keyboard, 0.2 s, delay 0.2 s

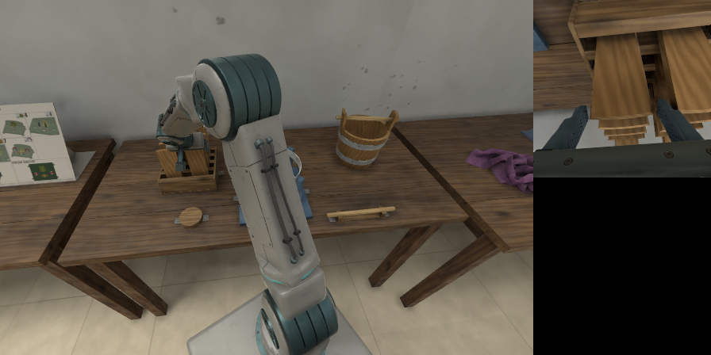R -263 500 639, -7 78 62, -99 0 -12, 85. Base. Camera 677, 0 71 70, 100 0 0

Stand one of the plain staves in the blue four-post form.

> x9
